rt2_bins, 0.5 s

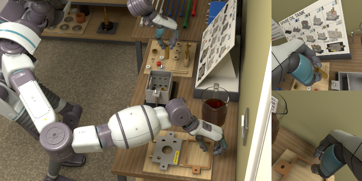R 928 -374 908, 5 0 -100, 100 0 5, 22, tips 22 37 153, 29 79 155, 6 79 155. L 692 60 1069, -3 -5 -100, -87 -49 5, 10, tips 22 -41 153, 34 -73 154, 9 -71 154. Base. Camera 934 -1412 2238, -19 69 -70, 98 20 -7

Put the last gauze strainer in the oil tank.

0 128 128 128 128 128 128 207 128 128 128 128 128 128 128 128 128 102 40 140 125 132 173 255 128 128 128 128 128 128 128 128 128 128 128 128
